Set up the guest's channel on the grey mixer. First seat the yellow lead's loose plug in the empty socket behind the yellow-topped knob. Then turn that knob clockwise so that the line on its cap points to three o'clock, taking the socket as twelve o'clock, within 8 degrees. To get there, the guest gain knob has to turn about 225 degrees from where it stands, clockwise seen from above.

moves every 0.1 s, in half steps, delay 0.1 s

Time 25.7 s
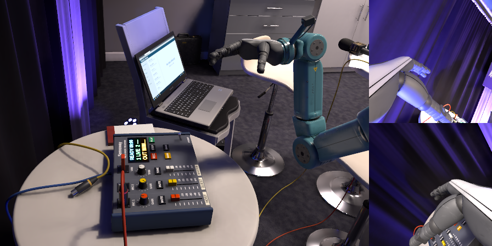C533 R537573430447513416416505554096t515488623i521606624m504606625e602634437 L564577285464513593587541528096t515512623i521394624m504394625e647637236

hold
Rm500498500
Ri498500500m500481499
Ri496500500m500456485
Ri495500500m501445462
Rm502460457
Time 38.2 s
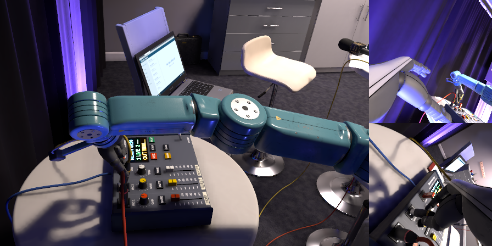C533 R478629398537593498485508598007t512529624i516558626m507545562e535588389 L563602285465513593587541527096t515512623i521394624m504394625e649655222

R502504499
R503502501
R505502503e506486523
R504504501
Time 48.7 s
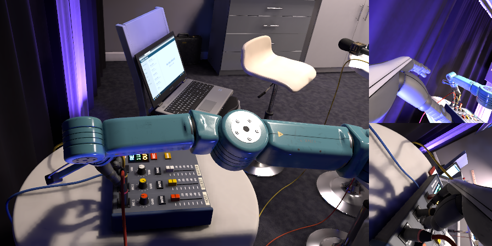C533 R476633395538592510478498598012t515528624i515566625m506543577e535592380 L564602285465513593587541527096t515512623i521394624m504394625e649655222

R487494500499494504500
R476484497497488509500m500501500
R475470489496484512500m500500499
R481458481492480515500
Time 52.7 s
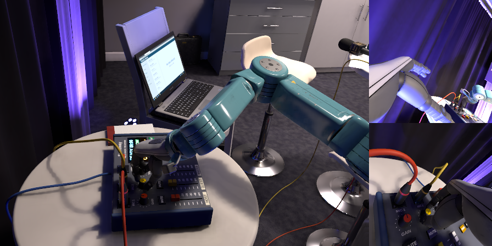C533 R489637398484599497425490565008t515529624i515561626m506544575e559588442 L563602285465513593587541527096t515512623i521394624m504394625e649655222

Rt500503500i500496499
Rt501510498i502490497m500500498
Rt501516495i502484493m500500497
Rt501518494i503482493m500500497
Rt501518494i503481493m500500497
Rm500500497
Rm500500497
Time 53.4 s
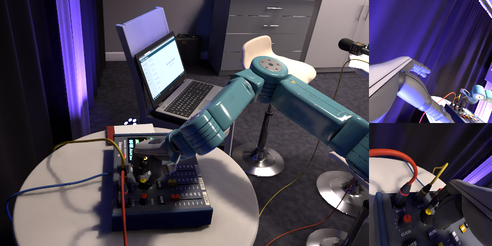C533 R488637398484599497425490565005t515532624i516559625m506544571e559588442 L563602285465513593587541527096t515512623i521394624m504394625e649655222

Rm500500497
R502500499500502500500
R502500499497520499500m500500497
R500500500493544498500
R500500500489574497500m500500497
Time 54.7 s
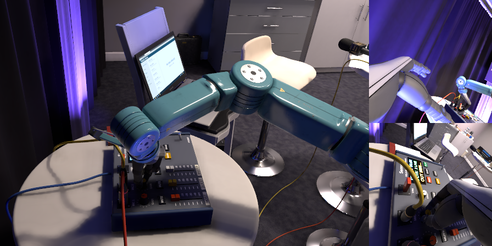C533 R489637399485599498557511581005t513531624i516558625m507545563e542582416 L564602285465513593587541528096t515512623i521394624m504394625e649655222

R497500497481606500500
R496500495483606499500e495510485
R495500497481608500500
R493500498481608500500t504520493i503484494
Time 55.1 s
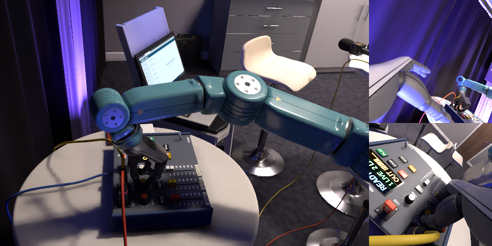C533 R489637399485599498598515516006t514531624i516558625m507545563e539586410 L564602285465513593587541528096t515512623i521394624m504394625e649655222

R494500500481608500500
R494500500484608501500
R494500502484608501500
R495500504481610500500
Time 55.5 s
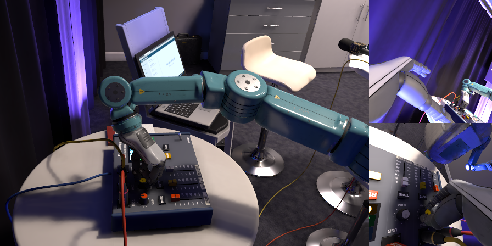C533 R489637398485599498581511442006t517531624i517558625m507545563e542588420 L564602285465513593587541527096t515512623i521394624m504394625e649655222

R496500506481606500500
R497500503485588501500t500519494
R499500503490564501500
R499500503492534502500
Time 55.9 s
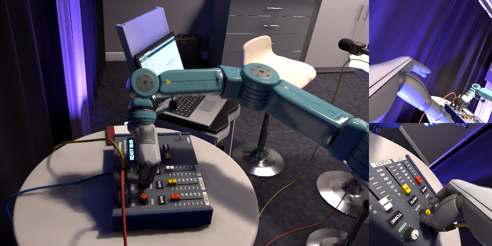C533 R489637398486599498522501402006t517532624i516559625m507545563e555591439 L564602285465513593587541527096t515512623i521394624m504394625e649655222

R499500503497512503500
hold
hold
Rt500513496i501487496
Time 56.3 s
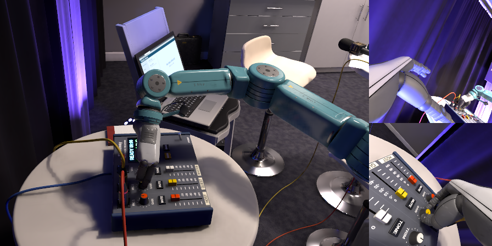C533 R489637398484599497507498400005t516532624i516559626m507545563e559592443 L564602285465513593587541527096t515512623i521394624m504394625e649655222

Rt500505499i500495499
Rt500499500i501500500
Rt500499500i501501500
R498502501500500500500t500498500i500501500
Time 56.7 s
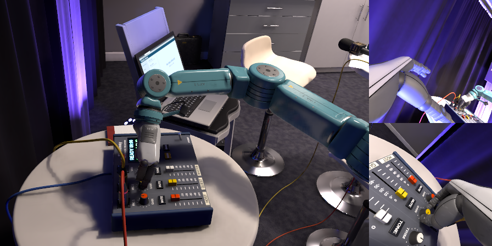C533 R489637398484599497507498400008t517531625i516561626m507545563e559592443 L564602285465513593587541527096t515512623i521394624m504394625e649655222

Rt500498500i500502500
Rt500497500i500502499
Rt500498500
Rt500499500
Rt499501500i499501500m500499504
Ri499501500m500498507
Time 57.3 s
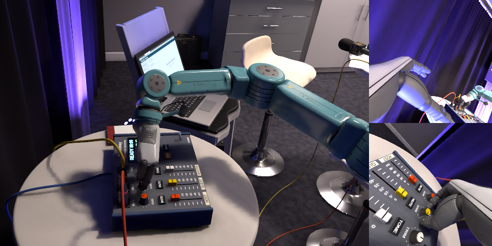C533 R489637398484599497507498400012t516528624i517564625m507545563e559592443 L564602285465513593587541527096t515512623i521394624m504394625e649655222

Rm500498507
Rm500500504
Rm500501504
Rm500500502
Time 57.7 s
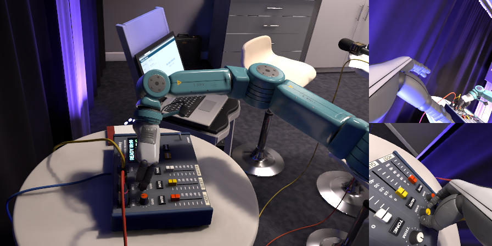C533 R489637398484599497507498400010t516529625i516565625m507543570e559592443 L564602285465513593587541527096t515512623i521394624m504394625e649655222

Rm499500502
R501490502m499500502
R505474503
R515454506499500504500t499494500i499506500
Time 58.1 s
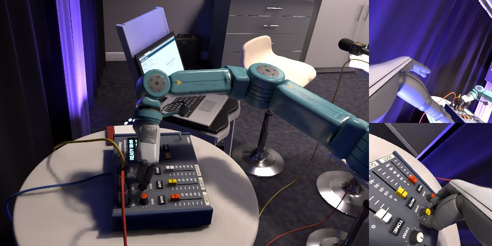C533 R489637398484599497507498400011t516529625i516565625m506544573e559592443 L563602285465513593587541527096t515512623i521394624m504394625e649655222

R527442512499500511500t499489500i499511500m500500501
R543436522497500518500t500489500i500511500
R559432531494500527500
R564438536494500532500t500497500
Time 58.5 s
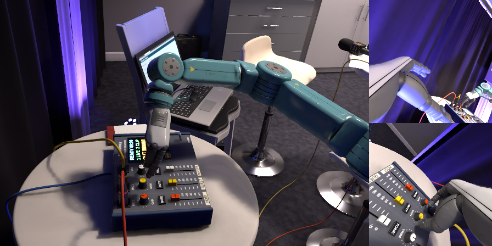C533 R494625401477597496507498400024t515520625i515574625m506544574e565592448 L563602285465513593587541527096t515512623i521394624m504394625e649655222

R562446534495500529500
R549458528495500525500
R538468521497500518500
R526480515497500511500
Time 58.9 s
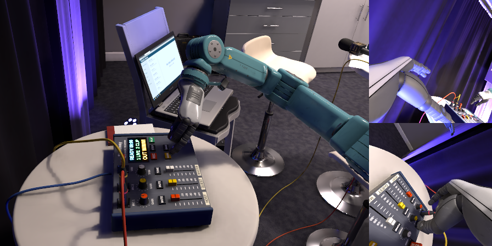C533 R505614408457590493507495400029t515517625i516577625m506544574e580601457 L564602285465513593587541527096t515512623i521394624m504394625e649655222

hold
hold
hold
R500500500
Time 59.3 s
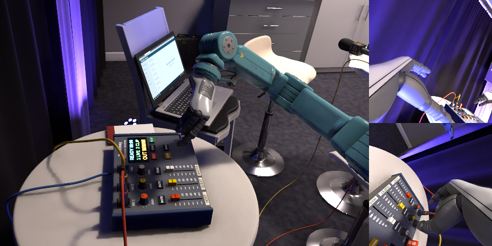C533 R508611410452587492507495400029t515517625i515577625m506544574e584604459 L563602285465513593587541527096t515512623i521394624m504394625e649655222

hold
hold
hold
hold
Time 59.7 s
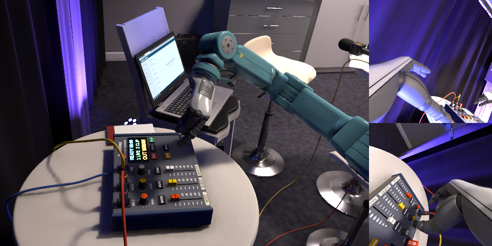C533 R508611410452587492507495400029t515517625i515577625m506544574e583604459 L564602285465513593587541527096t515512623i521394624m504394625e649655222

hold
hold
hold
hold
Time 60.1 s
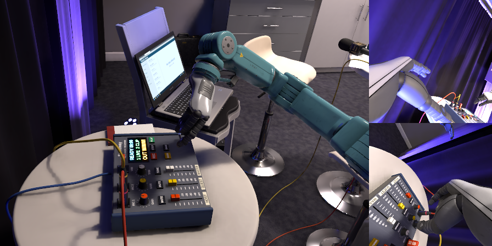C533 R508611410452587492507495400029t515517625i515577625m506544574e583604459 L564602285465513593587541527096t515512623i521394624m504394625e649655222

done
